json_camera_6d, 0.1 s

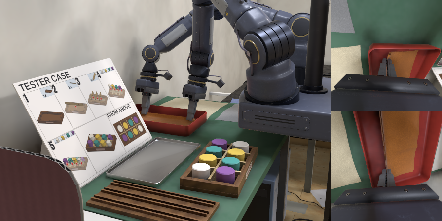R -81 4 1572, -11 99 1, -43 -4 -90, 2. L 91 25 1490, -18 97 14, -43 5 -90, 3. Base. Camera 472, -2 -96 -28
{"right": {"position": [-0.081, 0.004, 1.572], "rotation": [0.896, 0.107, -0.432, -0.431, -0.035, -0.902], "gripper": 0.002}, "left": {"position": [0.091, 0.025, 1.490], "rotation": [0.884, 0.222, -0.411, -0.431, 0.050, -0.901], "gripper": 0.003}, "base": [0.000, 0.000, 0.000]}

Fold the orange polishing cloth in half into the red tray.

{"right": {"position": [-0.082, 0.004, 1.572], "rotation": [0.896, 0.107, -0.431, -0.430, -0.036, -0.902], "gripper": 0.018}, "left": {"position": [0.092, 0.025, 1.489], "rotation": [0.885, 0.220, -0.411, -0.431, 0.051, -0.901], "gripper": 0.018}, "base": [0.000, 0.000, 0.000]}
